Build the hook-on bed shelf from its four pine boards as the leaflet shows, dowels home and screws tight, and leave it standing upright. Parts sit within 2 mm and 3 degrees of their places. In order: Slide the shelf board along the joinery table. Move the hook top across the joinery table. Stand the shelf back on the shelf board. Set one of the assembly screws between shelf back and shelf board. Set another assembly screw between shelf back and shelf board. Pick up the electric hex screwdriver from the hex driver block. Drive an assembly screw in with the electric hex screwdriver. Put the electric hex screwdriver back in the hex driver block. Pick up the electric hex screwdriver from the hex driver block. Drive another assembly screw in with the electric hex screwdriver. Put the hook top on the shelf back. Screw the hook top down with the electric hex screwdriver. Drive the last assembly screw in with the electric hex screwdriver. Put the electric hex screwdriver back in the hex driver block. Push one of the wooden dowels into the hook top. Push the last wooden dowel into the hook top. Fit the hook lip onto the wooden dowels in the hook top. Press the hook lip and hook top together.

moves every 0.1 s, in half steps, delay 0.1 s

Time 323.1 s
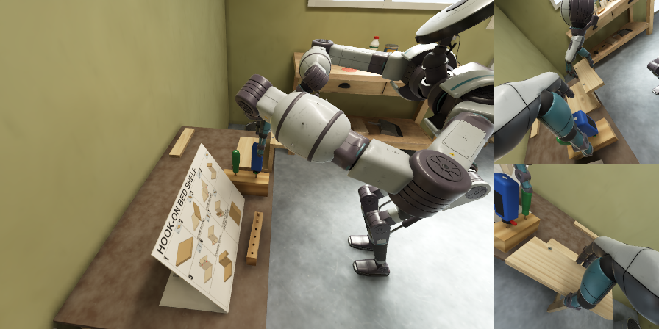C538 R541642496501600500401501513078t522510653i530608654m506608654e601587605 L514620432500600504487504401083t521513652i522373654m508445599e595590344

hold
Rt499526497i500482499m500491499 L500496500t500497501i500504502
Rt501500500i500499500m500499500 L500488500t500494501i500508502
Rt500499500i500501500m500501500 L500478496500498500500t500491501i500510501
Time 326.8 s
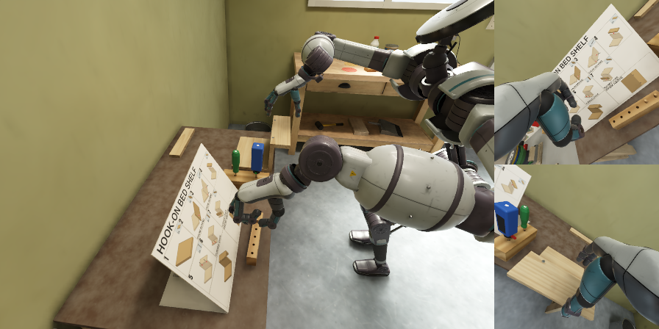C538 R541625497500600500401500512108t521494653i530622654m506622654e602578605 L504628344492598480599504484009t524463633i526421635m509446593e641589314

B490481499
B486475499
B484471499
B482467498
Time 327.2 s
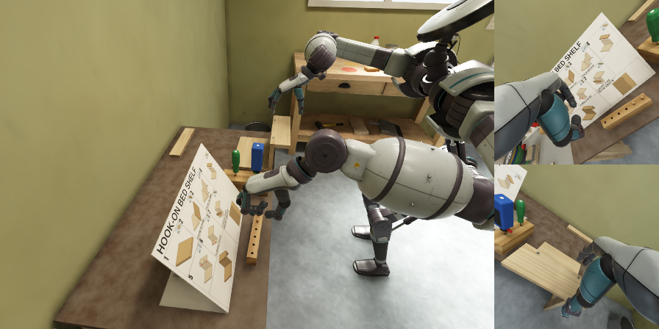C538 R548625507500600500401500512108t521494653i530622654m506622654e609577614 L511628355492598480599504484009t524463633i526421635m509446593e647589324

B481465498
B480464498
B480465499
B481466499
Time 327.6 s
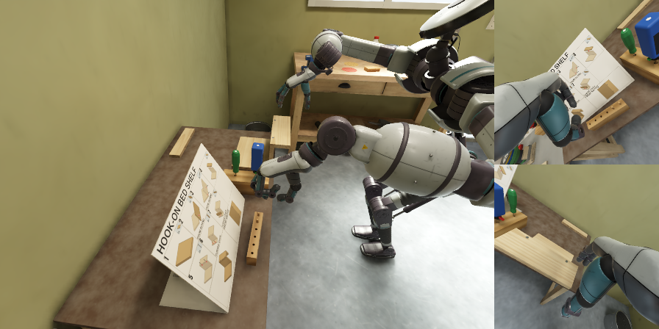C538 R558625522500600500401500513108t521494653i530622654m506622654e620578629 L520628370492598480598504483009t524463633i526421635m509446593e657589338

B483469499
B485473498
B487478499
B491484499
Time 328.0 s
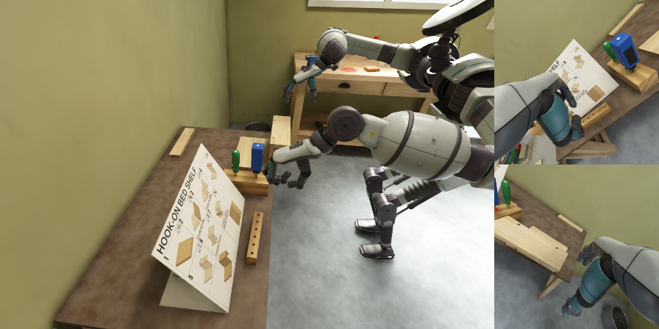C538 R566625532500600499401500513108t521494653i530622654m506622654e627578638 L528627380492598480598505483009t524463633i526421635m509446593e663589347

B495490500
hold
hold
hold
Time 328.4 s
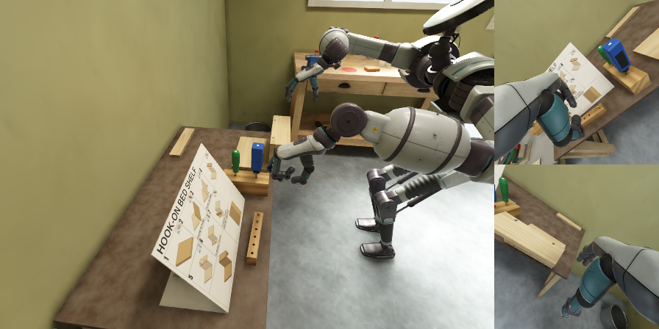C538 R569625536500600499401500513108t521494653i530622654m506622654e631578643 L530627384492598480598505483009t524463633i526421635m509446593e666589352

hold
hold
hold
hold
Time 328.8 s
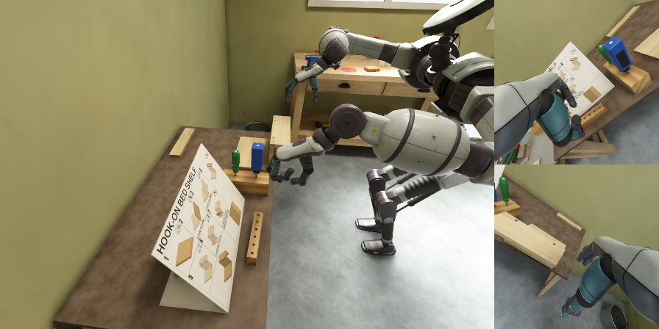C538 R568625535500600500401500513108t521494653i530622654m506622654e631577642 L530627383492598480598504483009t524463633i526421635m509446593e666589351

hold
L498502500
L492510501
L484520503
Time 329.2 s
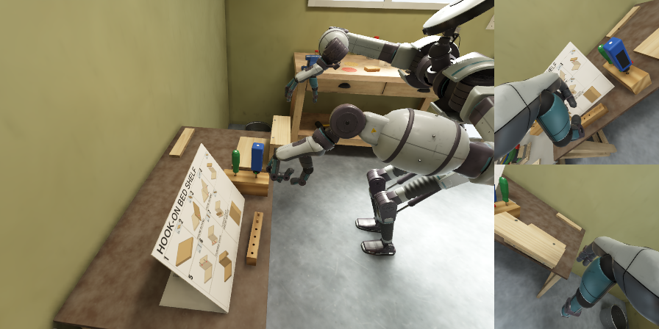C538 R568625535500600500401500513108t521494653i530622654m506622654e631578642 L530628383492598480598504483009t524463633i526421635m509446593e666589352

L469542509
L453560512
L439576513
L435586514
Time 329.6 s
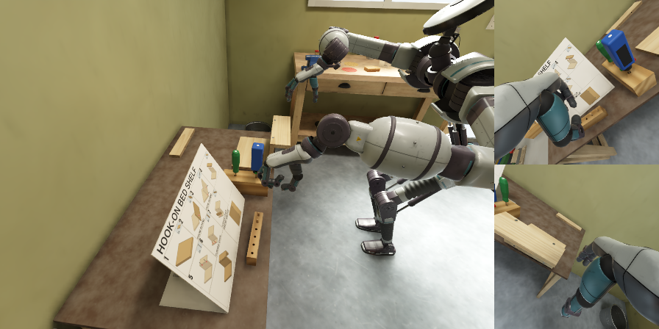C538 R568625535500600500401500513108t521494653i530622654m506622654e631577642 L522638385492598480598504483009t524463633i526421635m509446593e660591354

L443588513500498502500
L455582512e464518521
L474570506
L490554503
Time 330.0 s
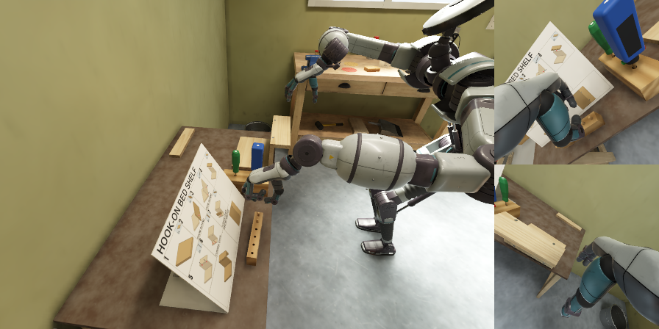C538 R568625535500600500401500513108t521494653i530622654m506622654e631578642 L511656388493598480599504484009t524463633i526421635m509446593e650596359

L500540500
L502524500
L500512500
hold
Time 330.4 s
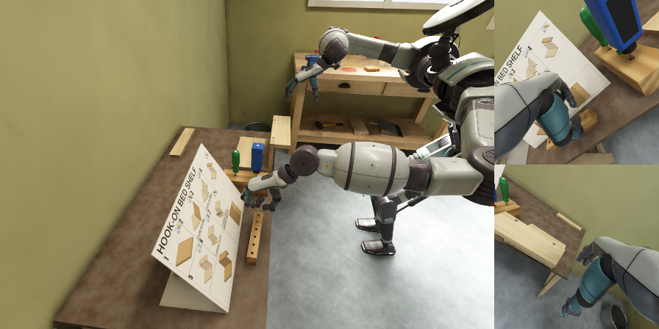C538 R568625535500600500401500513108t521494653i530622654m506622654e631578642 L510663388492598480599505484009t524463633i526421635m509446593e648598360

hold
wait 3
L500500498
hold
hold
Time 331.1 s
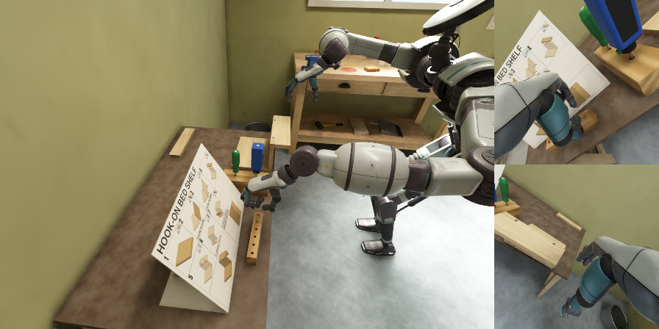C538 R568625535500600500401500513108t521494653i530622654m506622654e631578642 L510663388492598480599505484009t524463633i526421635m509446593e648598360

hold
L500502500
L500506498
L500514498
L500518498
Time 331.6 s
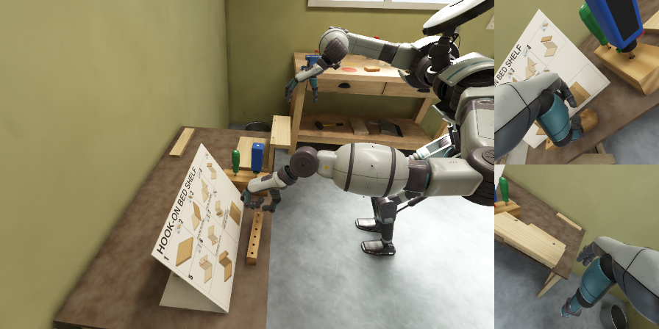C538 R568625535500600500401500513108t521494653i530622654m506622654e631578642 L510664387492598480599505484009t524463633i526421635m509446593e648598360

L500522498
L500520498
L500518500
L500512500
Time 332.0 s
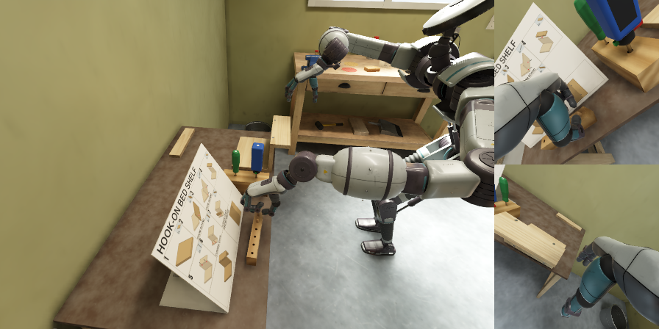C538 R568625535500600500401500513108t521494653i530622654m506622654e631578642 L510668387492598480599505484009t524463633i526421635m509446593e648600361

L500508500
L500504498
hold
hold
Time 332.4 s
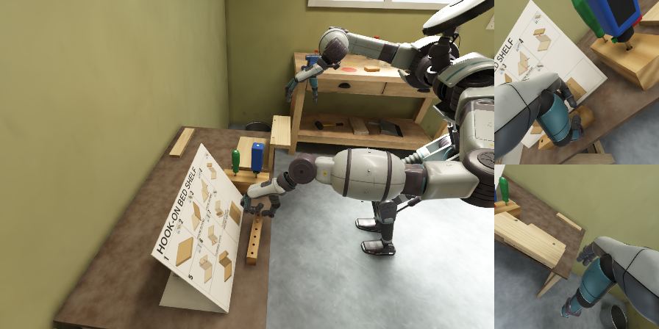C538 R568625535500600500401500513108t521494653i530622654m506622654e631578642 L510670387492598480599505484009t524463633i526421635m509446593e648600361

hold
Lt500496500i500503500
Lt500494500i500505500
Lt500495500i500505500
Li501505500
Lt500498500i501505500
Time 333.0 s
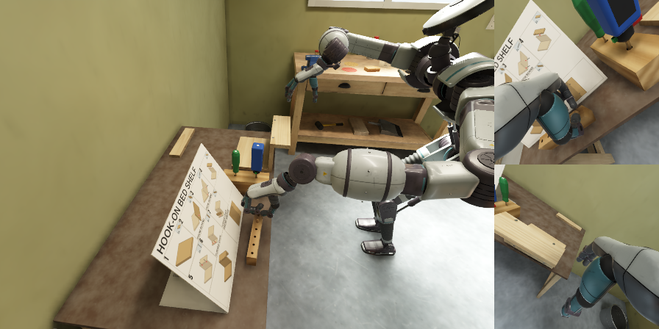C538 R568625535500600500401500513108t521494653i530622654m506622654e631578642 L510670387492598480599505484002t524458633i527425635m509446593e648600361

Li501505500
Lt500497500i500505500
Lt500496500i500505500
Lt500496500i500504500
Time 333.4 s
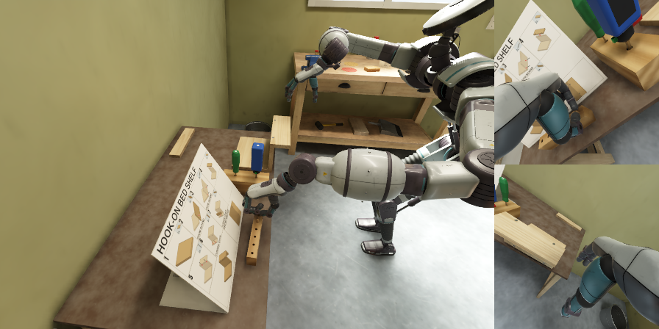C538 R568625535500600500401500513108t521494653i530622654m506622654e631578642 L510670387492598480599505484000t524456633i527431636m509446593e648600361

Lt501497498i501504497m500500499
Lt502487492i503513491m500500496
Lt504478486i505521484
Lt504475484i505523483m500500496
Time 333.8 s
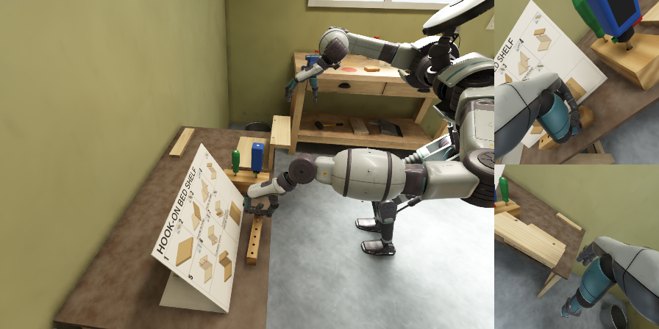C538 R568625535500600500401500513108t521494653i530622654m506622654e631578642 L510670387492598480599505484000t524454633i528433635m509446592e648600361

Lt504474484i505524483m500500496
Lt504475485i505523484m500500496
Lt503479488i504520487m500500496
Lt502483490i503517489m500500496
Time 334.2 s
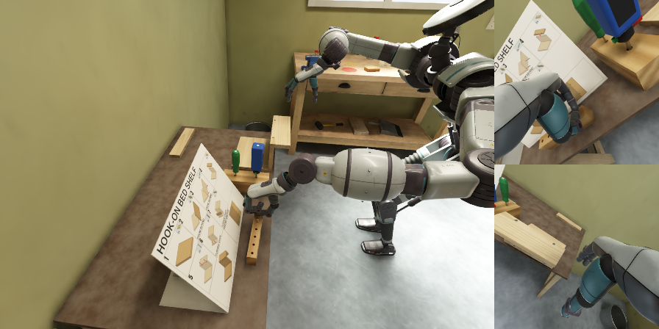C538 R568625535500600500401500513108t521494653i530622654m506622654e631578642 L510669387492598480599505484000t524454633i528433636m509445586e648600361

Lt503479487i504521486m500500496
L500502500t504476485i505523484m500500496
L500500500t504474483i505525482m500500496
L500498500m500499497
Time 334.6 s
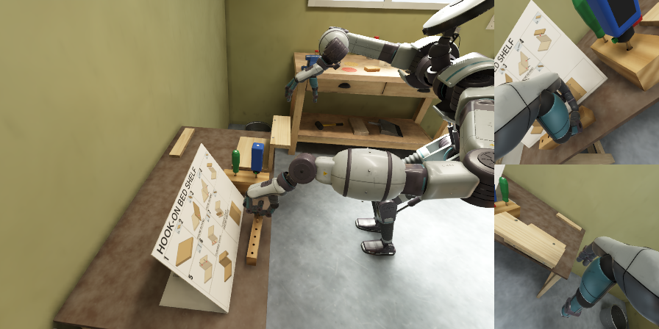C538 R568625535500600500401500513108t521494653i530622654m506622654e631578642 L510669387492598480599505484000t524454633i528433636m509445581e648600361

L500494500t504475484i505523483
L500488500t504479487i505520486m500499498
L500480500t503483490i504517489m500499497
L500476500t502486492i503513491
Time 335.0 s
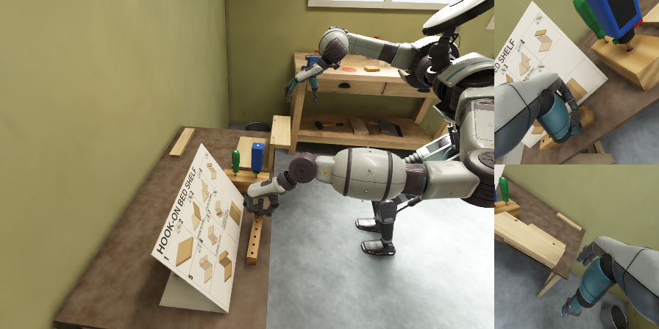C538 R568625535500600500401500513108t521494653i530622654m506622654e631578642 L510668387492598480599505484000t524454634i527433636m509444578e648600361

L500474500t502488493i502512492m500499500
L500478500m500500501
L500484500
L500490500
